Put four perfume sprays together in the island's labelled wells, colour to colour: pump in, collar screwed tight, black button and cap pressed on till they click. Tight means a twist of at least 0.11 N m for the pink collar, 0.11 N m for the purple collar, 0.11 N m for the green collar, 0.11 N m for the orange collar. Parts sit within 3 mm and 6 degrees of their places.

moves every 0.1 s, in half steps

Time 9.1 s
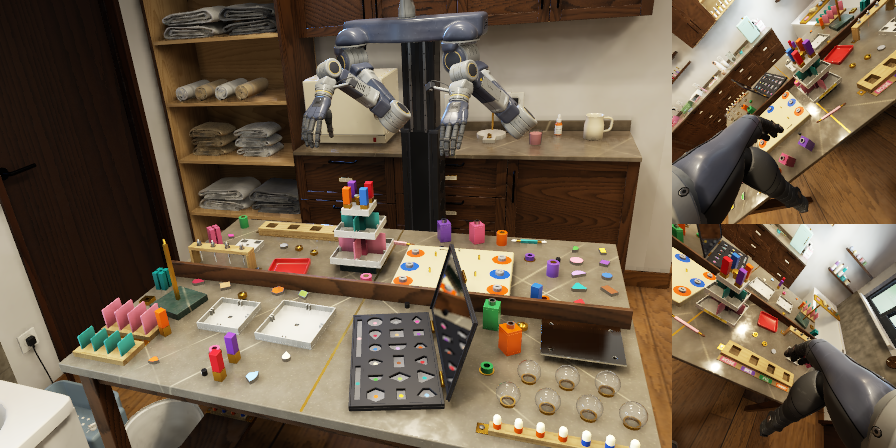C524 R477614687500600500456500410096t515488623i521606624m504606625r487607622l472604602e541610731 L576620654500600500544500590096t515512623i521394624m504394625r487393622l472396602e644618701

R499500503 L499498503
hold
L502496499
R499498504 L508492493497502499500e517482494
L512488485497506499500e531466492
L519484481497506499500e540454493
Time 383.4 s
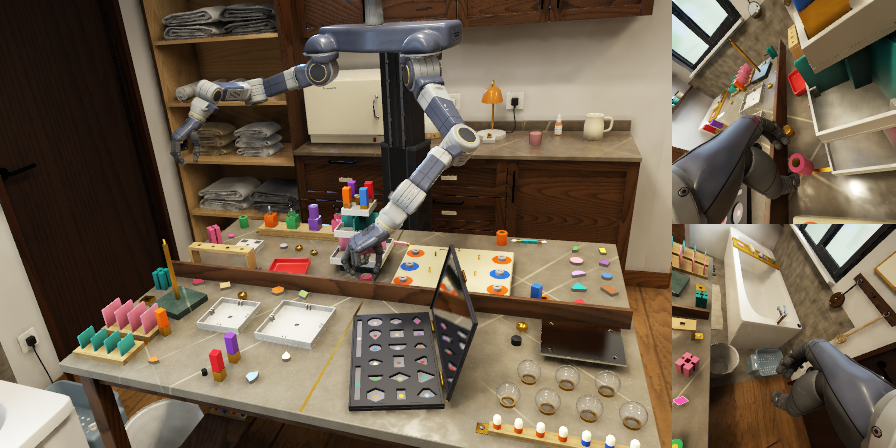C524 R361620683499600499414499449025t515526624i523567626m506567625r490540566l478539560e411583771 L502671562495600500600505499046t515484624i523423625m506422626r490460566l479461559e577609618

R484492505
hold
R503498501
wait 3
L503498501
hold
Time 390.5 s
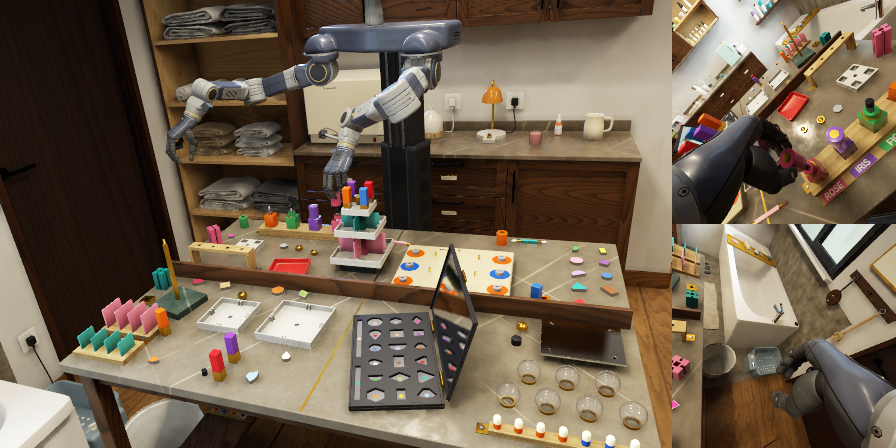C524 R358619684499600499413499450026t515526624i523567626m506567625r490540566l478539560e411583770 L484648645498600495551505586023t515474624i524435625m506437625r490458556l478458551e534572607

L504516499
L504532499499500498500
L506538501
L504536502e490518507
L503532501e492512505
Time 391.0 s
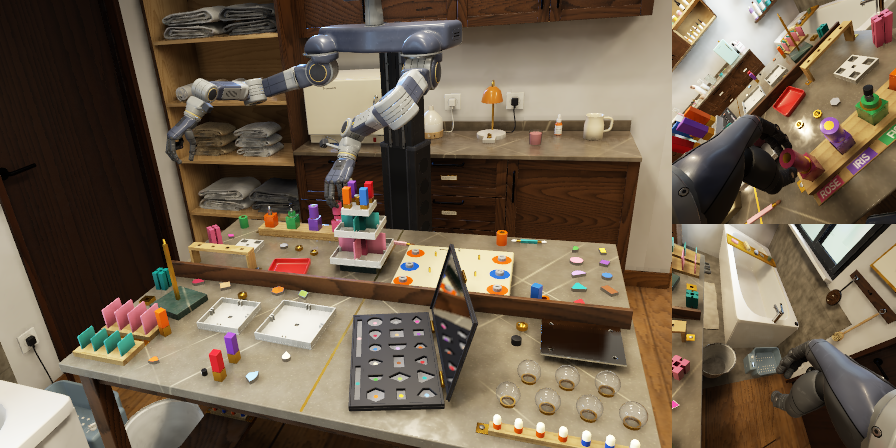C524 R358619684499600499413499450026t515526624i523567626m506567625r490540566l478539560e411583770 L485656645499600495551505586023t515474624i524435625m506437625r490458556l478458551e533576608

L503522501
L503512501
Lt500479494r500499500
hold
hold
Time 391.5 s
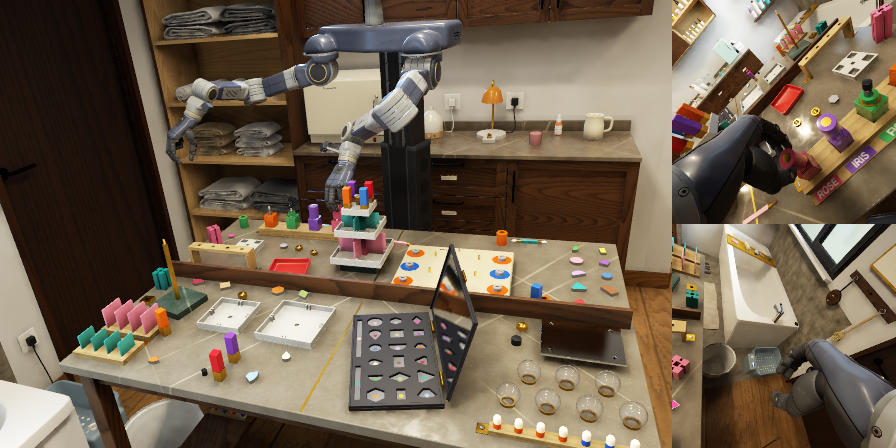C524 R358619684499600499413499450026t515526624i523567626m506567625r490540566l478539560e411583770 L485659645499600495551505586023t515474624i524435625m506437625r490457556l478458551e533578609

L503500501
L503504501t501484496i499507498m500508497
Lt500494499i500502499m500503499
Lt500501500i500499500m500499500
Lt500502500i500498500m500498500
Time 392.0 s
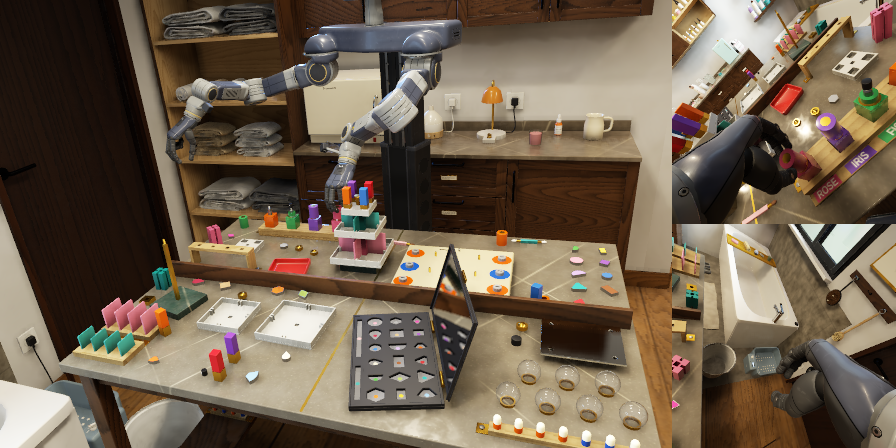C524 R358619684499600499413499450026t515526624i523567626m506567625r490540566l478539560e411583770 L485659645499600495551505586026t515476624i524434625m506436625r490457556l478458551e533578609

Lt500503500i500497500m500497500
Lt500504500i500496500m500496500
Lt500507500i500492500m500490500r500502503l500502504
Lt500505500r500501503l500501503
Lt500502500r500502507l501502506
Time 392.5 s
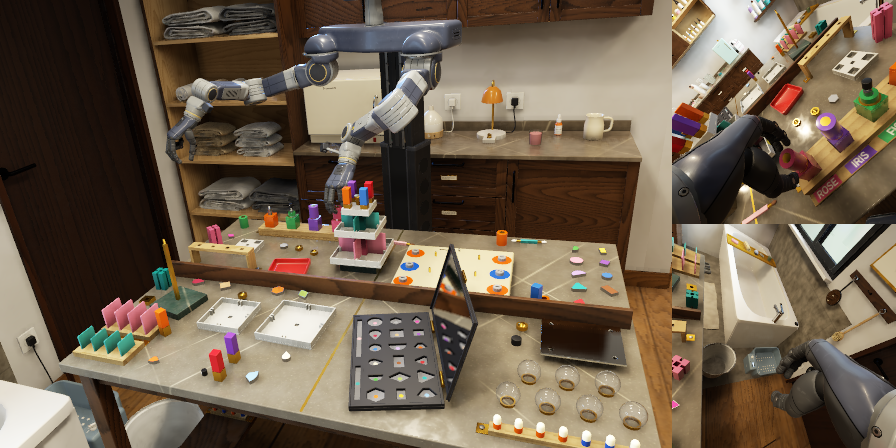C524 R358619684499600499413499450026t515526624i523567626m506567625r490540566l478539560e411583770 L485659645499600495551505586042t514482624i524425625m506426625r490458559l478460554e533578609

Lr500500504l501500503
L503496501r500501503l500500503
L504482502r500500502l500500502
L503470505r500500502
L502478503r500500502
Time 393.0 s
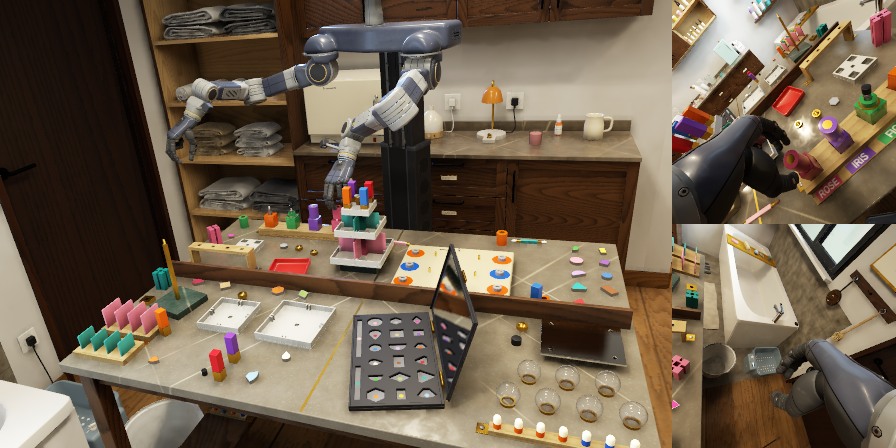C524 R358619684499600499413499450026t515526624i523567626m506567625r490540566l478539560e411583770 L485656646499600495551505586042t514482624i524425625m506425625r490459564l478460558e533577609

Lr500500502l501500501
hold
Lr500501501
Ll500501501
hold
Lt501495500i500504500m500505500
hold
Lt500495500m500505500
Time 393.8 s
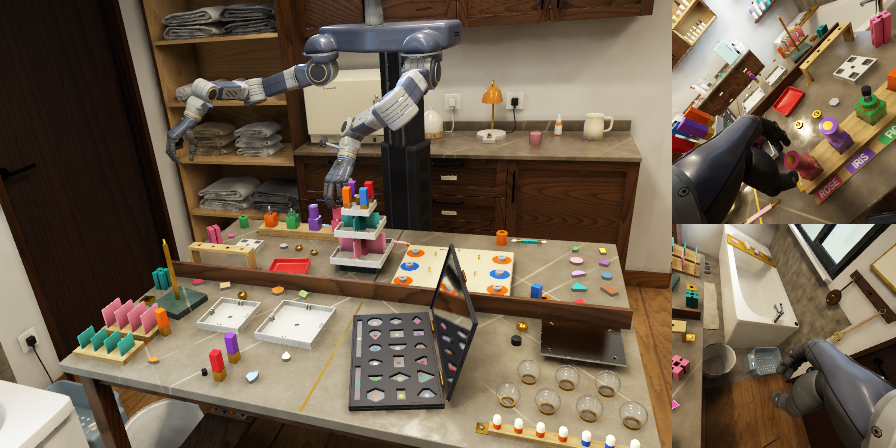C524 R358619684499600499413499450026t515526624i523567626m506567625r490540566l478539560e411583770 L485655646499600495551505586036t515478624i524427625m506428625r490460566l478461560e533576608

Lt500496500i500504500m500505500
Lt500496500m500505500
Lt500496500i500504501m500505500
Lt500495500i500504501m500505500
Lt500495500i500504500m500505500
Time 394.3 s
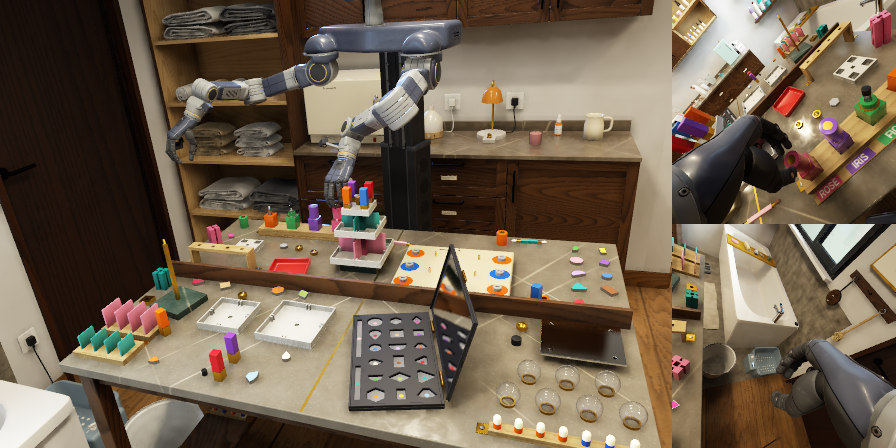C524 R358619684499600499413499450026t515526624i523567626m506567625r490540566l478539560e411583770 L485655646499600495551505586024t515473625i524432626m506435625r490460566l478461560e533576608

Lt500495500i500507500m500505500
Lt500496500i500507500m500505500
Lt500495500m500505500
Lt500495500i500507500m500505500
Lt500495500i500507500m500505500
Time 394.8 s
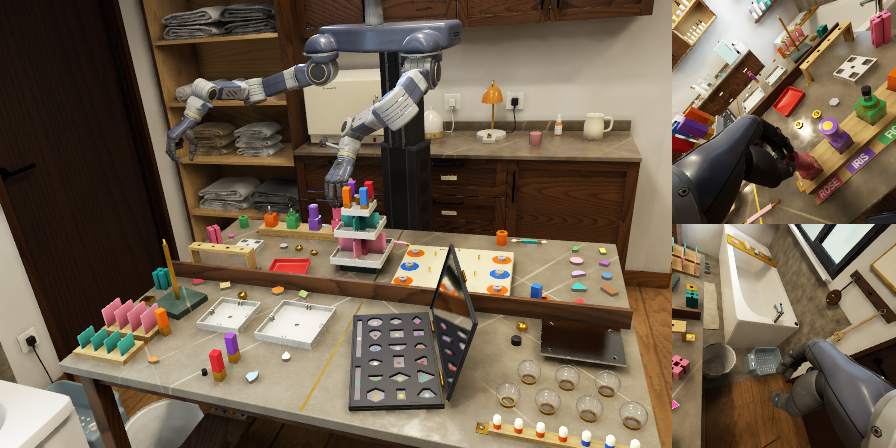C524 R358619684499600499413499450026t515526624i523567626m506567625r490540566l478539560e411583770 L485655646499600495551505586008t515465625i524441626m506443625r490460566l478461560e533576608

Lt500495500i500507500m500505500
Lt500495500i499506499m500505500
Lt500495500
L503502501t500497499i499503499m500502499
L503508501t500493497i499504498m500504498r500500499l501499499
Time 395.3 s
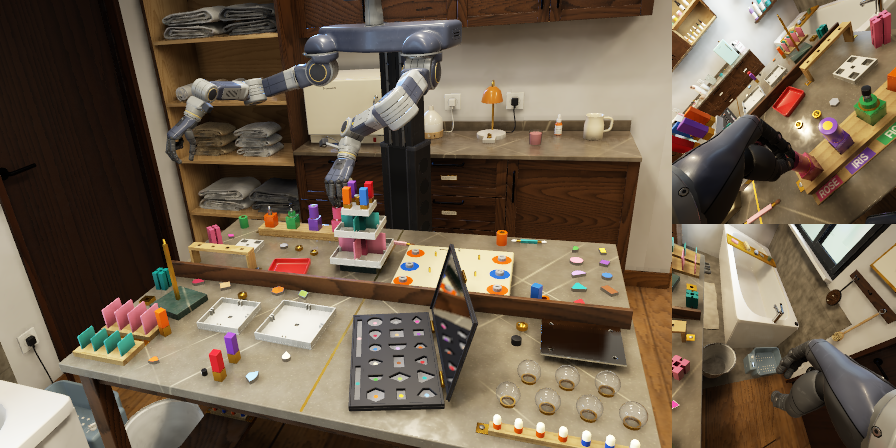C524 R358619684499600499413499450026t515526624i523567626m506567625r490540566l478539560e411583770 L485655646499600495551505586000t515460625i524449625m506449626r490460566l478461560e533577609

L504516502t501487495i498507498m499506497r500500497l501500497
L504524502t502484494i498508497m499507496l501500497e490510507
L503532501t502486495r500500497l501500497
L504540499r500500497l501500497
L504544499
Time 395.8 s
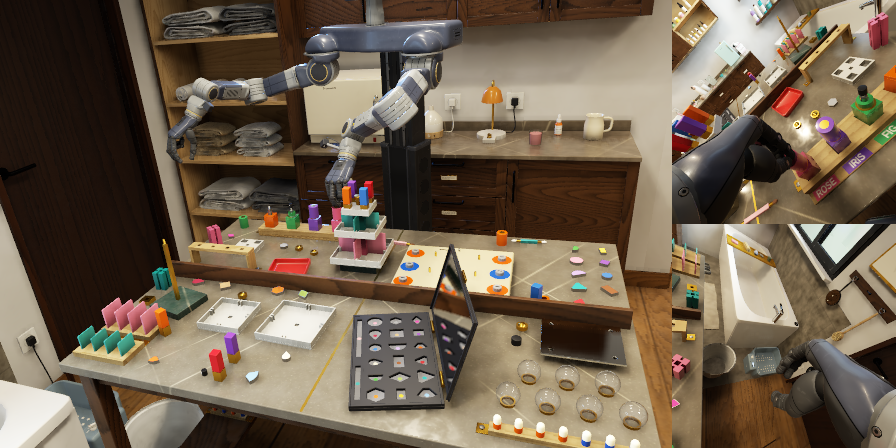C524 R359619685499600499413498450026t515526624i523567626m506567625r490540566l478539560e411583769 L484656647497600494551506586000t514456623i523450625m506450624r490460562l479461556e532577609

Lr500500497l500500498
L505538497r500499497l500500498
R497502495 L497502495500500500500
Lr500499498l500499498
Lr500499498
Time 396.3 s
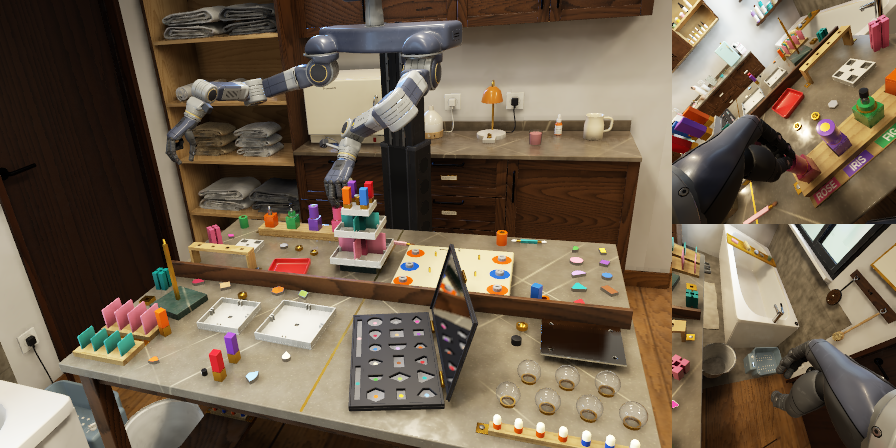C524 R358620684499600499413499450026t515526624i523567626m506567625r490540566l478539560e411584769 L483656646497600494551507586000t515456623i523450625m506450624r490460558l479461553e532578609

R507494503
Ll500499499
L506502501r499499499l500499499
hold
L506500498501500497500r499499499l500499499
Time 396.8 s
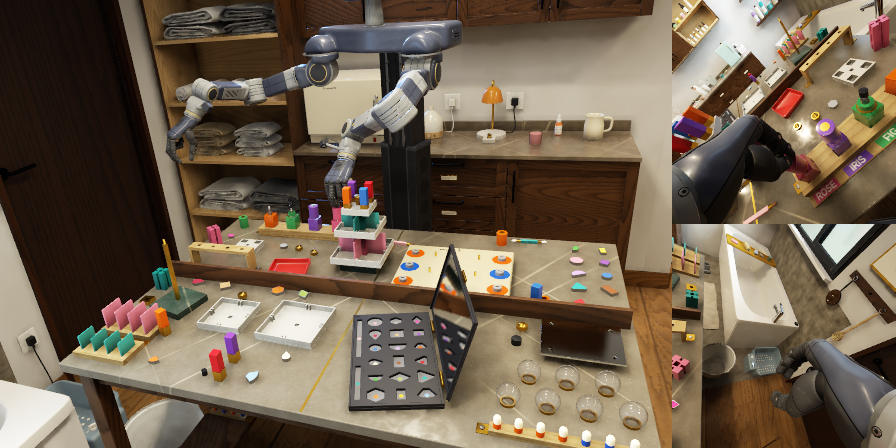C524 R358619684499600499413499450026t515526624i523567626m506567625r490540566l478539560e411583770 L484656647497600494550507586000t515456623i524450625m506450624r490458557l478459551e532578609

L511496498501500494500
L512496500t501493497i499503499m500502499r500499501l500500501
L507496500t501508500i501489501m501489501r500501504l501501503
Lt500522501i501478501m501480501r500502508l500501505
Lt500525501i500478500m500479500r500501505l501502505
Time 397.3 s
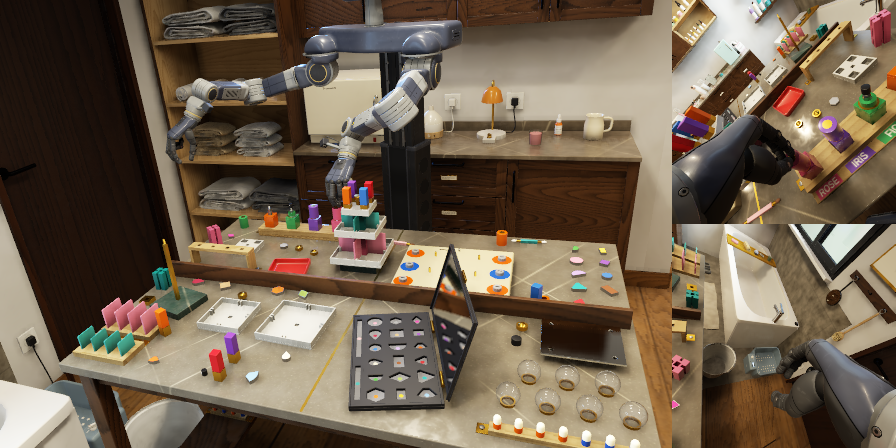C524 R358619684499600499413499450026t515526624i523567626m506567625r490540566l478539560e411583770 L485655646499600494551505586000t515459623i524446626m506445625r490458558l478459553e533577609

Li500483499m500483500r500500503l500501503
Lr500500502l500500502
Lr500501503l500500502
Lr500500502
Lr500500502
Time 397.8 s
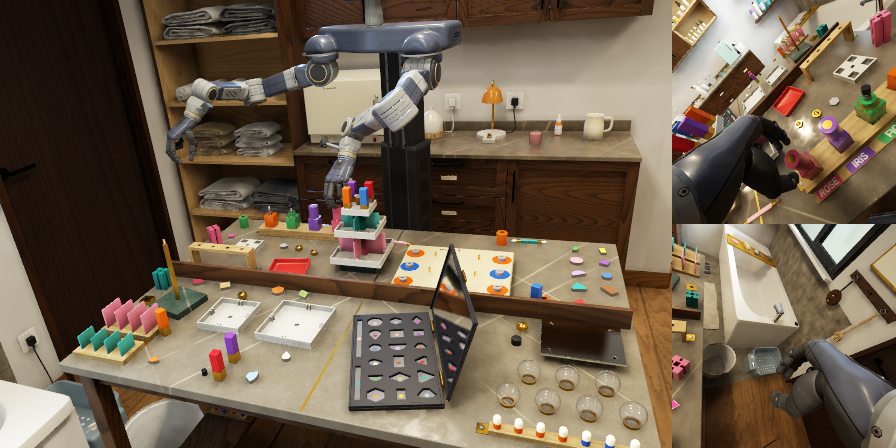C524 R358619684499600499413499450026t515526624i523567626m506567625r490540566l478539560e411583770 L485655646499600494551505586043t515482624i524425625m506424625r490460565l478460558e533577609

Ll501500501
L503506501
L503516498t500499500i499501500m500501500l501501501
L503520498t500495500i499504500m500504500e497504502
L502520499
L502514499i500504500m500504500
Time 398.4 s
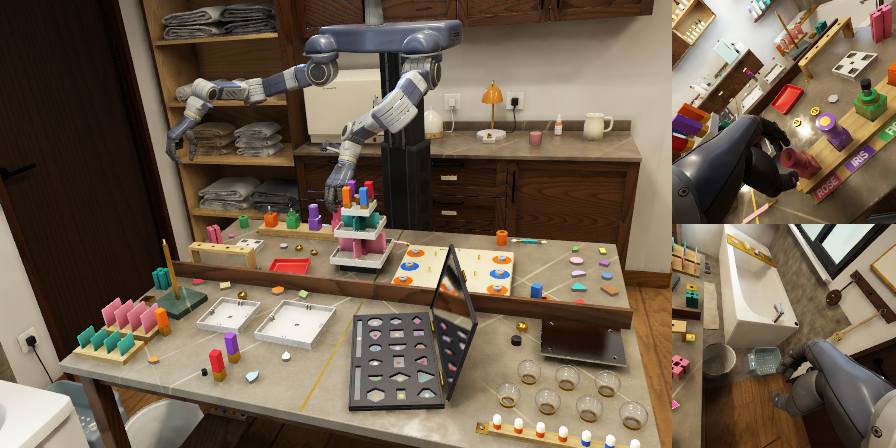C524 R358619684499600499413499450026t515526624i523567626m506567625r490540566l478539560e411583770 L485659646499600494551505586036t515479624i523428625m506427625r490460566l479461559e532579609

L502506499t500497500i500504500m500504500
Lt500497500i500504500m500504500
Lt500497500i500504500m500504500
L503496501t500497500i500504500m500504500
L503490501t500496500i500504500m500504500
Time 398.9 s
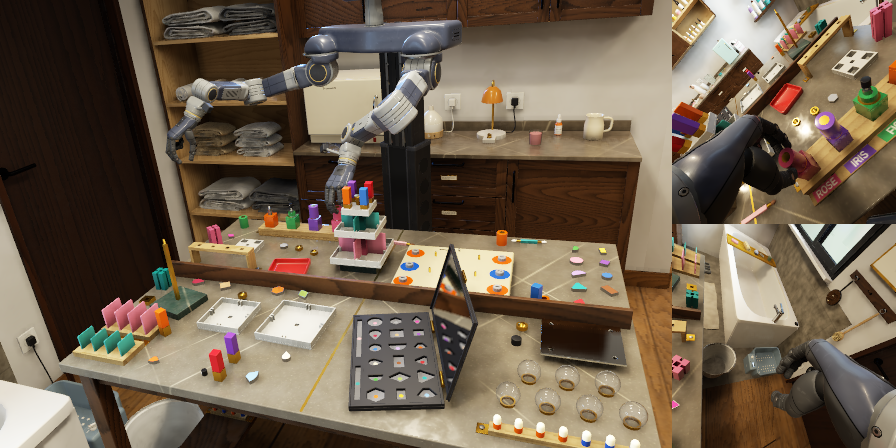C524 R358619684499600499413499450026t515526624i523567626m506567625r490540566l478539560e411583770 L485660646499600494551505586028t515475624i523432625m506433625r490460566l479461559e532579609

L503490501t500501500i500499500m500504500
Lm500505500
Lt500495499i500503499m500501499
Lt501488498i500506499m500503498r500500497l500499498
Lt500491499m500501499l501500497
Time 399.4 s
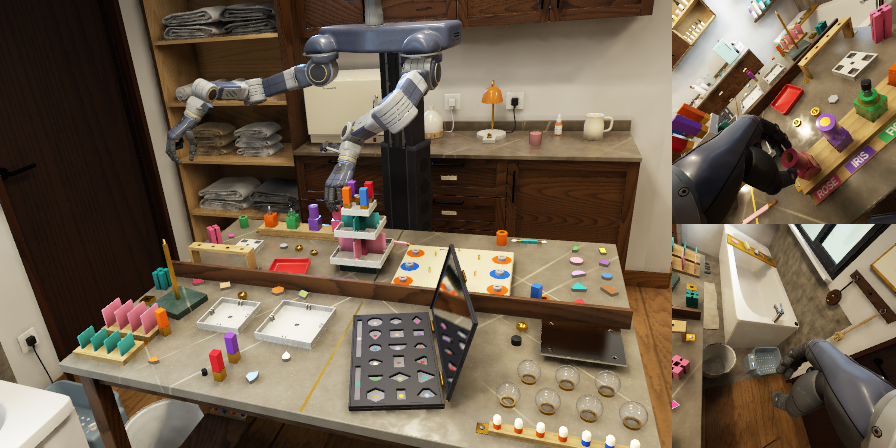C524 R358619684499600499413499450026t515526624i523567626m506567625r490540566l478539560e411583770 L485659646499600494551505586025t515474624i524433625m506436625r490460566l479461559e532578609

Lt501493499m500502499r500500497
Lm500503499r500500497l501500498
Lt501491498i499507499r500500497l500500498
Lt501490497i499507498l500500498
L503504501m500503499r500500497l500500498
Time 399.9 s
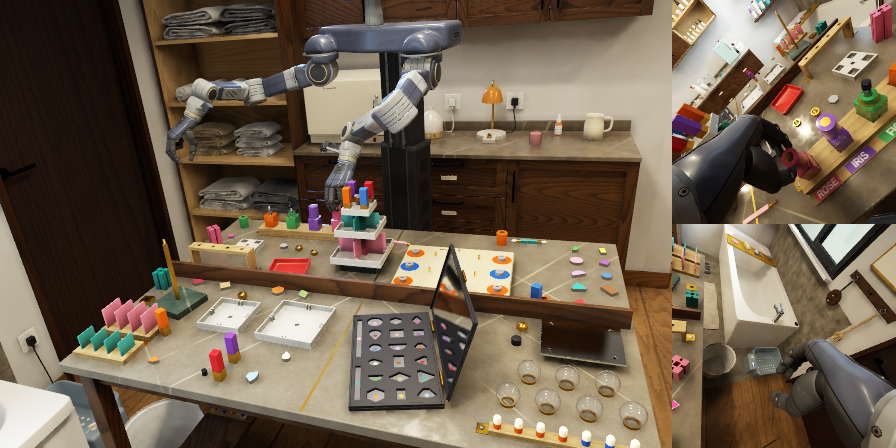C524 R358619684499600499413499450026t515526624i523567626m506567625r490540566l478539560e411583770 L485659646499600494551505586023t515473624i524433626m506437624r490460561l479461555e532578609

L503508501t502489498i498508498m500504499l500499498
Lr500499497l500499498
L504506502t502492499i499506499m500503500
Lt500498500i500502500m500501500r500500501l500501501
Lt500501500i501499500m500499500
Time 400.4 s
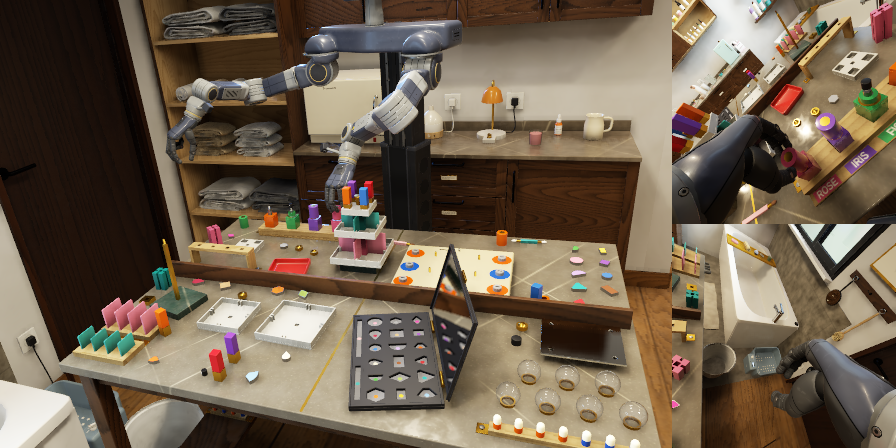C524 R358619684499600499413499450026t515526624i523567626m506567625r490540566l478539560e411583770 L485659646499600494551506586023t514473624i524433626m506438625r490459558l478460553e532579609

Lt500502500i500498500m500497500
Lt500503500i500496500m500496500
Lt500505500i500496500m500494500
L503500501500498500500t501505500i500495500m500491501r500500502l501500502
L504498499r500501503
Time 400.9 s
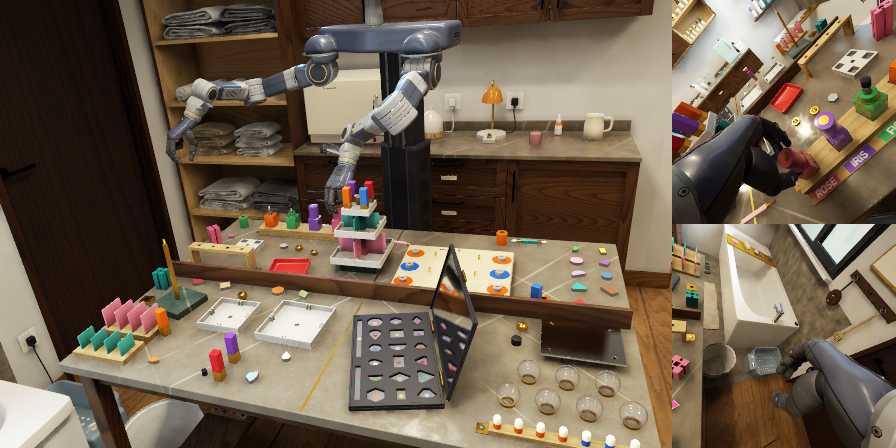C524 R358619684499600499413499450026t515526624i523567626m506567625r490540566l478539560e411583770 L485660646500600494550505586034t514478624i524428626m506431625r490460560l478461554e532580609

L504498499500500500500r500500502
Lt500501500m500498500r500500502l500500502
L502500499i499500500r500500502
L499500498r500500502l500500502
L499500498501502502500r500500502l500500502
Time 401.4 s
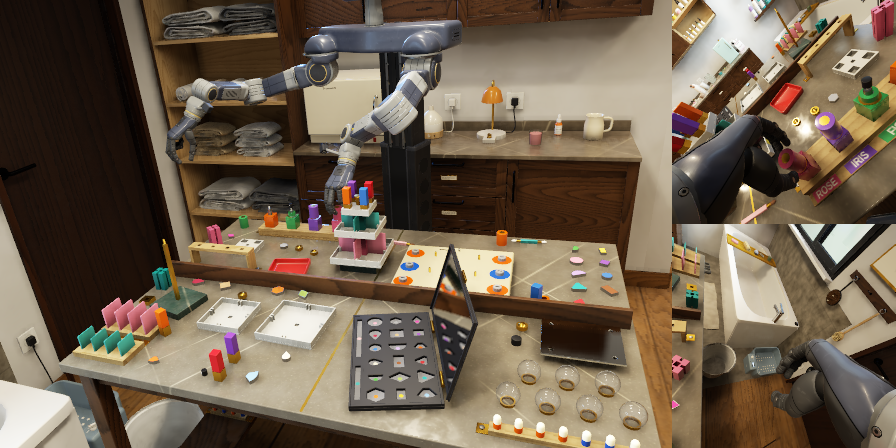C524 R358619684499600499413499450026t515526624i523567626m506567625r490540566l478539560e411583770 L484660645500600495550505586039t515480624i523426626m506426625r490460564l479461558e532579609

L500500500
Lr500500502
Lt500499500i500502500m500501500l500500501
Lt500495500i500506500m500505500
hold
Lt500495500i500506500m500505500
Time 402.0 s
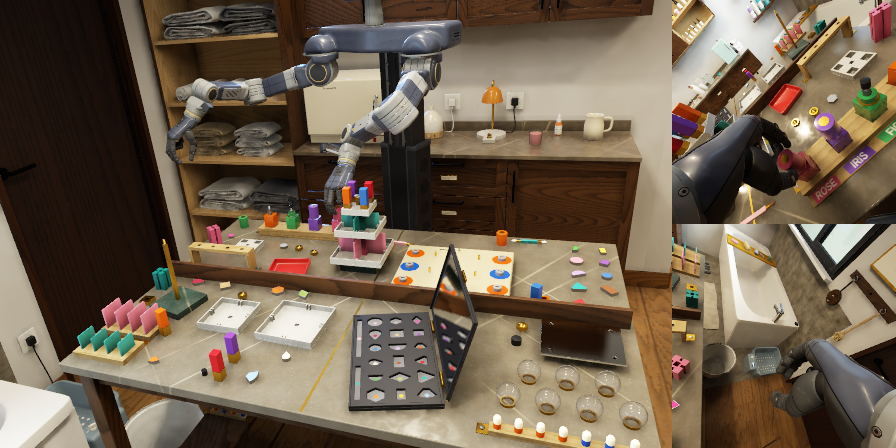C524 R358619684499600499413499450026t515526624i523567626m506567625r490540566l478539560e411583770 L484660645499600495551505586032t515477624i523431626m506429625r490460566l478461560e533579609

Lt500496500i500506500m500505500
Lt500496500i500506500m500505500
Lt500501500i500501500m500505500
Lm500506500
Lt501493499i500505499m500502499r500499499
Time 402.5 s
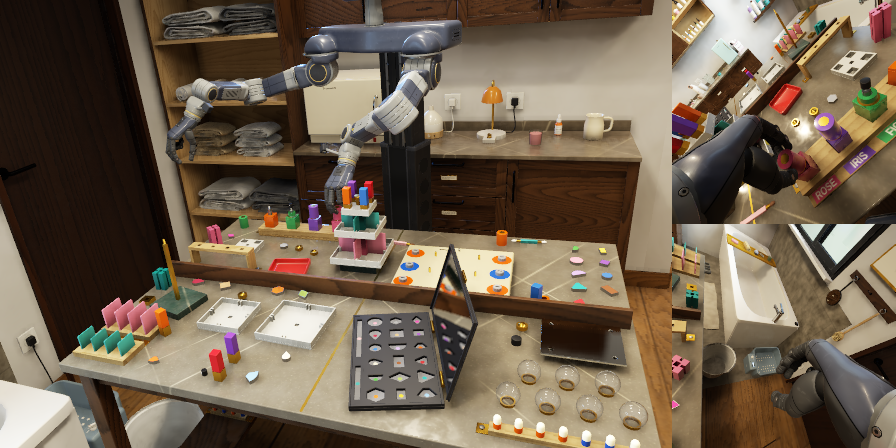C524 R358619684499600499413499450026t515526624i523567626m506567625r490540566l478539560e411583770 L484660645499600495551505586027t515477625i524434626m506435626r490460566l478461560e533579609

Lt501484497i499509498m500503498r500500498l501499498
Lt501482496m500503498r500500497
Lt501484496m500505498r500500497l501499497
Li499509497m500506498r500500497
Lt501485496i499510497m500507497r500500497l500500498
Lt501484496r500500497l500500498
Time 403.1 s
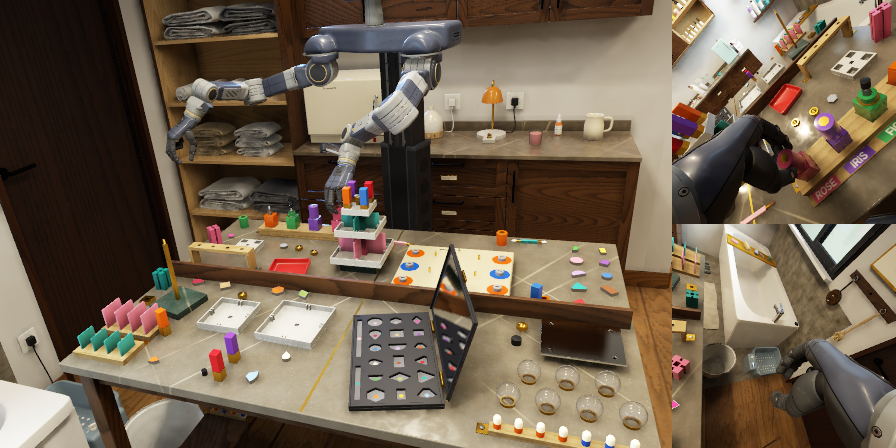C524 R358619684499600499413499450026t515526624i523567626m506567625r490540566l478539560e411583770 L484660645499600495551505586024t515474625i524436626m507435625r490460562l479460556e533579609

L503496501r500500497l500500498
L503490501i498510497r500500497l500499498
L503490501t502483495l500499498
L503494501t502482495r500499498l500499498
Ll500499498
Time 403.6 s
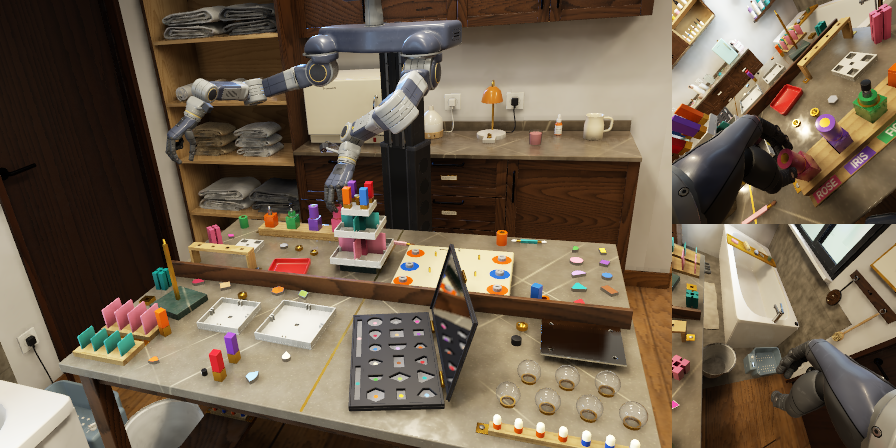C524 R358619684499600499413499450026t515526624i523567626m506567625r490540566l478539560e411583770 L484659645499600495551505586024t515474625i524436626m507435625r491460558l479459553e533579609

Li498511497m499507498r499499498
Lt502480494i498512496m499508497r499499499
L503500501t502479494l500500499
L503506501r500498499
L503508501
Lt502481495
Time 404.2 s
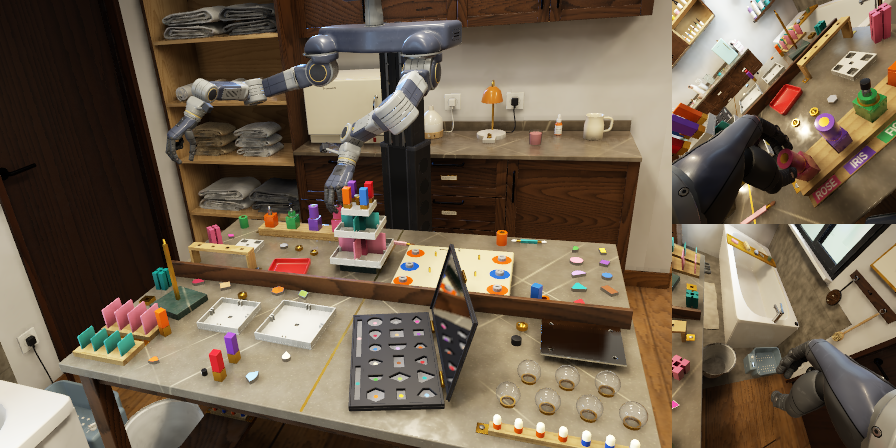C524 R358619684499600499413499450026t515526624i523567626m506567625r490540566l478539560e411583770 L484660645499600495551505586023t515474624i524436626m506436625r490458556l478458551e533579609

Lt501491498i499506499m500504499
Lt500501500i500499500m500499500r500501500
L504500499500498500500t500501500i500498500m500498500
Lt500502500i500497500m500497500e494492502
Lt500503500i500496500m500496500
Lt500507500i500491500m500493500r500501502l500501502
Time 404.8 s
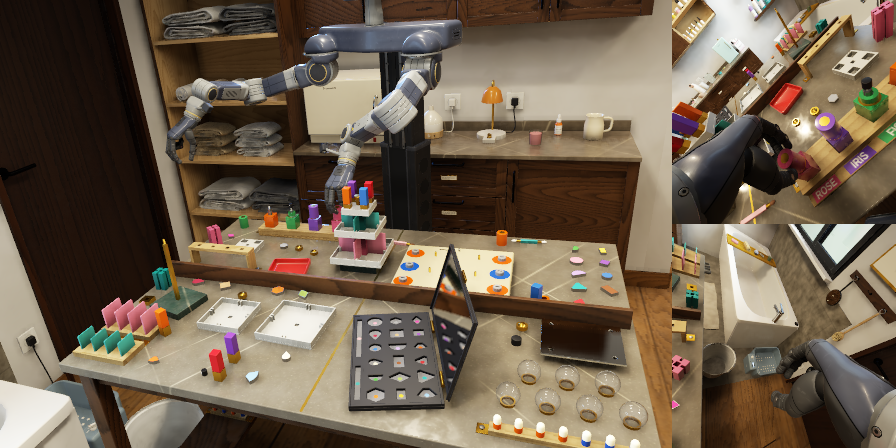C524 R358619684499600499413499450026t515526624i523567626m506567625r490540566l478539560e411583770 L484660645499600495550505586030t515477625i524432626m506432625r490458556l478458551e532579609

Lt500506500r500501506l501502505
Lt500502500i500495500m500495500r500501506l500501504
Lm500498500
L503482501r500500502l500500502
L503458501r500500502
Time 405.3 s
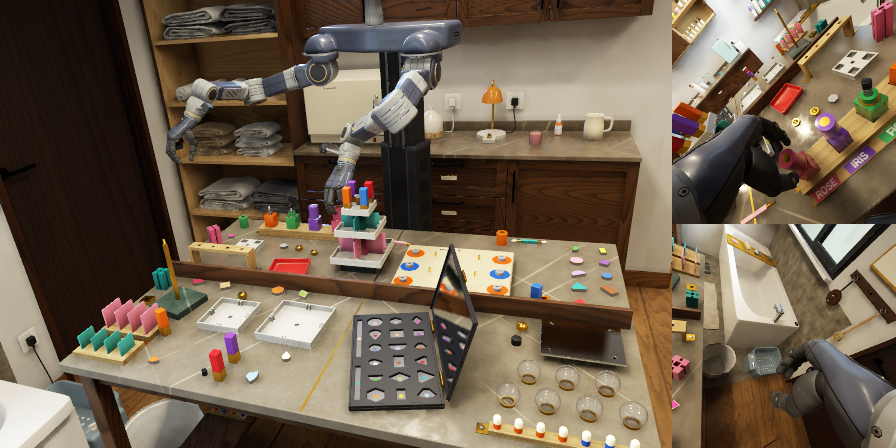C524 R358619684499600499413499450026t515526624i523567626m506567625r490540566l478539560e411583770 L484659645499600495550505586041t515481625i524425626m506426625r490459562l478460555e532578609

L501430497r500500502
L501410494r500500502l500500502e513446491
L499410479500496500500r500500502e525438486
L495422460500490500500r500500502
L489438436500484500500l501500501
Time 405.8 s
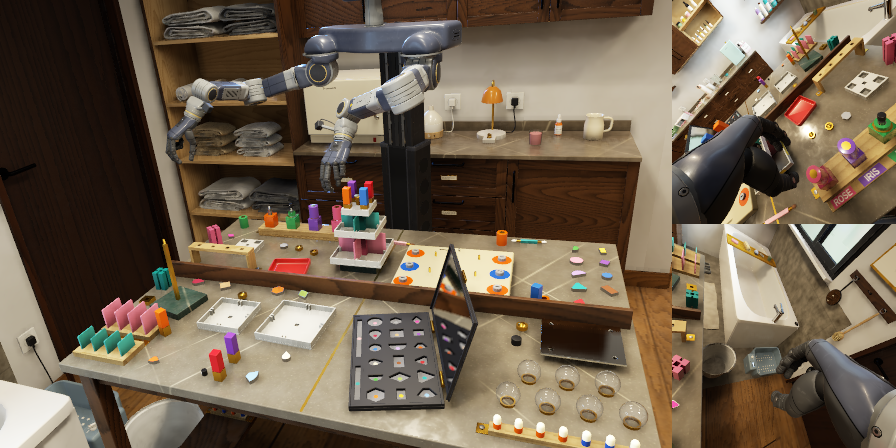C524 R358619684499600499413499450026t515526624i523567626m506567625r490540566l478539560e411583770 L483637641499600495547505588040t515481625i524425626m506426625r490460565l478460558e539565606

L485454414500478500500e547466491
L482464402500474500500e542468492
L481466398500474500500l500501501
L481468398498474501500
L481470398498474501500e514490500
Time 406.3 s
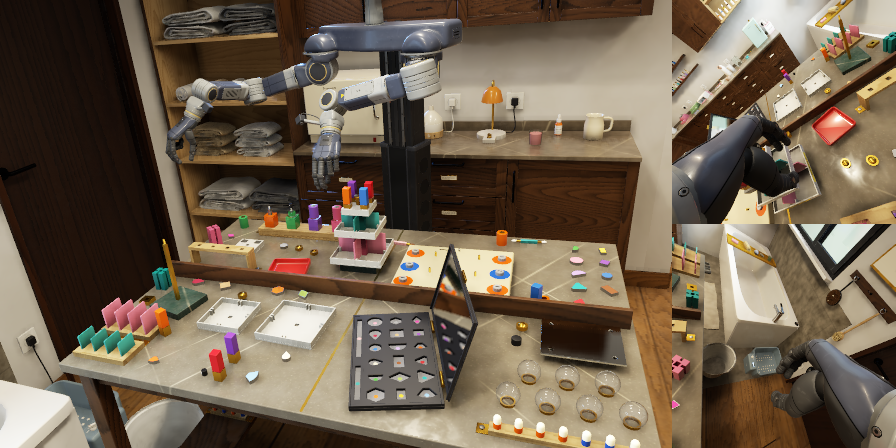C524 R358619684499600499413499450026t515526624i523567626m506567625r490540566l478539560e411583770 L478627615501600495526504597040t515481625i524425626m506426625r490460566l479461559e549558604

L481468398498474501500e504486502
L481468398498474501500e497488502
L484470410498476501500e488490503
L487478429500482500500
L493486457500488500500
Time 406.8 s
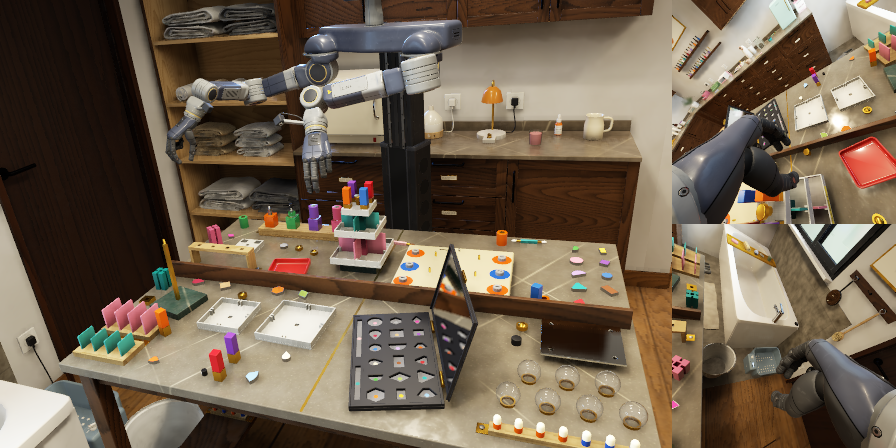C524 R358619684499600499413499450026t515526624i523567626m506567625r490540566l478539560e411583770 L473620591502600495505505600040t515481625i524425626m506426625r490460566l478461560e549555604

hold
L502498499
hold
hold
B501500503
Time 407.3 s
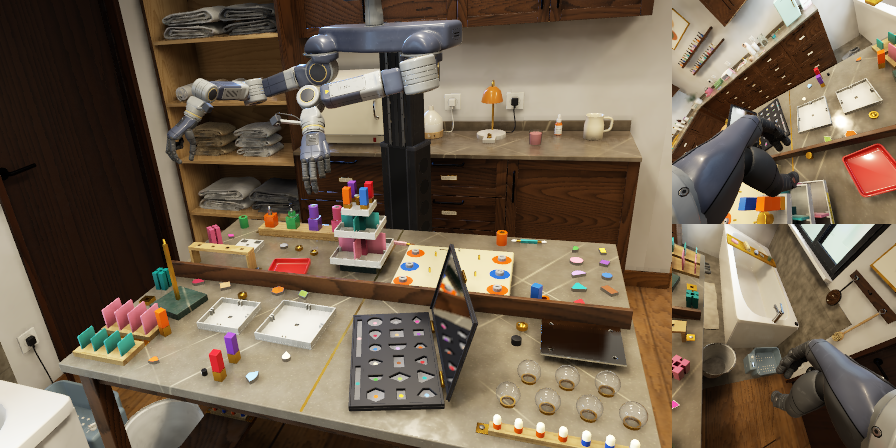C524 R358619684499600499413499450026t515526624i523567626m506567625r490540566l478539560e411583770 L472619587502600495501505600040t515481625i524425626m506426625r490460566l478461560e548555604

B505500511
B511499522
B517498532
B521498542
B525499551
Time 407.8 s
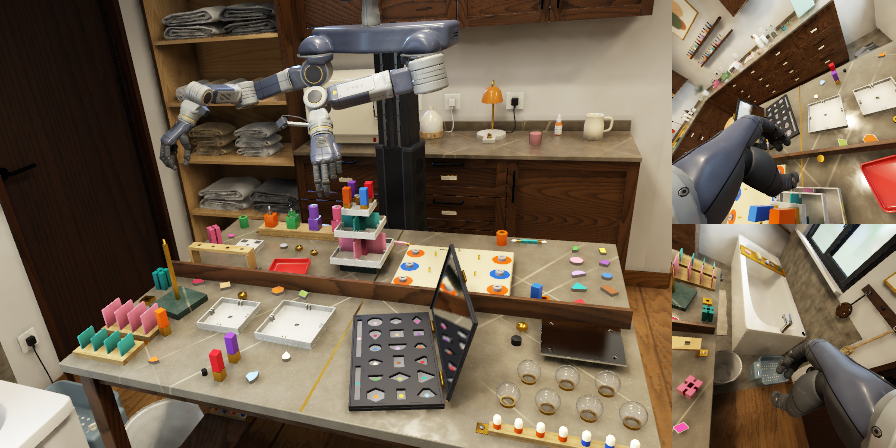C524 R358619663499600499418499442026t515526624i523567626m506567625r490540566l478539560e403583753 L481619577503600495491505600040t515481625i524425626m506426625r490460566l478461560e555555601

B529499559
B533498565
L507498501 B536498571
B537499575
B538499577
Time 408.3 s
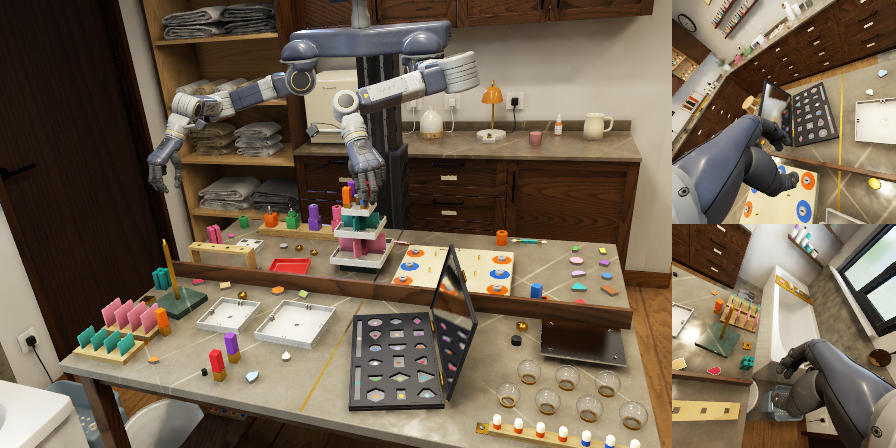C524 R369619607499600499436499423026t515526624i523567626m506567625r490540566l478539560e389583705 L509619555504600496467505594040t515481625i524425626m506426625r490460566l478461560e575555597

B539499578
B539498578
B538498576
B536499573
B534499568
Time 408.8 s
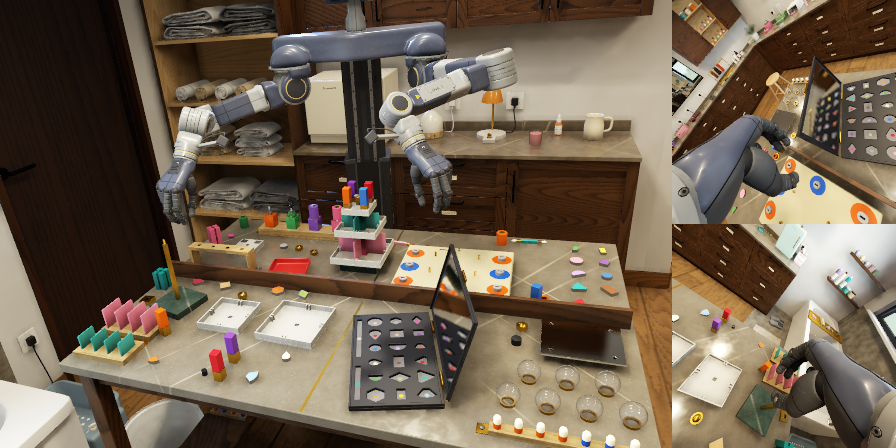C524 R398619547500600499461499408026t515526624i523567626m506567625r490540566l478539560e388583648 L547619538505600498441505580040t515481625i524425626m506426625r490460566l478461560e598555598

B531499561
B527498554
B522498545
B517499536
B513499526
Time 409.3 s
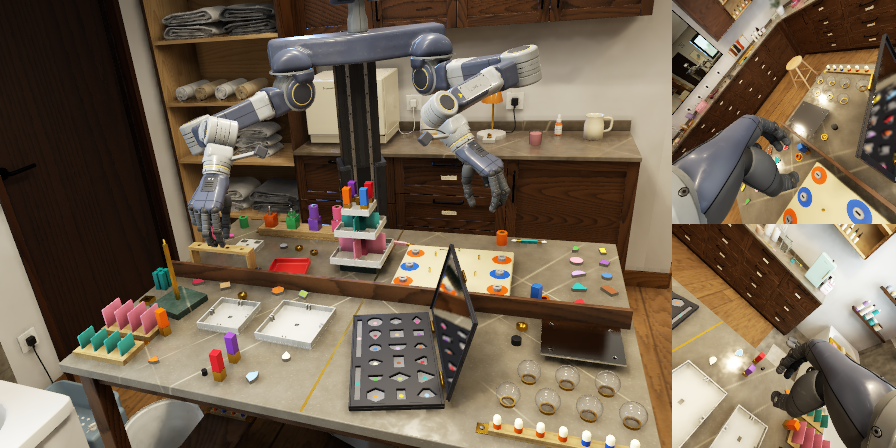C524 R424619516500600499478499402026t515526624i523567626m506567625r490540566l478539560e397583611 L573619534505600499427505568040t515481625i524425626m506426625r490460566l478461560e612555603

B508499515
hold
hold
hold
hold
